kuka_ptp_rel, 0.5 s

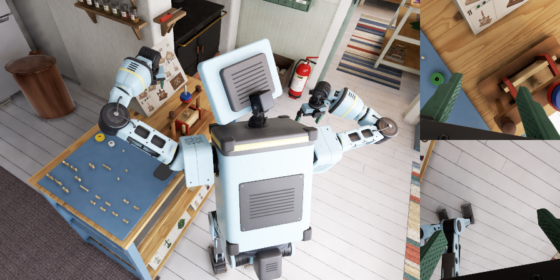R joints 134 90 -83 137 -77 102 -132, 326 -380 939, 1 0 -100, 1 -100 1, 110. L joints 2 123 51 98 110 -86 36, 522 375 1102, 31 1 -95, 5 -100 0, 66. Torso joints 333. Base. Camera -501 345 1892, 63 -16 -76, -20 -98 4

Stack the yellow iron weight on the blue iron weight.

L: PTP_REL {A1 1.39, A2 -11.80, A3 -5.45, A4 -5.14, A5 -6.97, A6 -0.80, A7 -14.68}
L: GRIP(68.9)
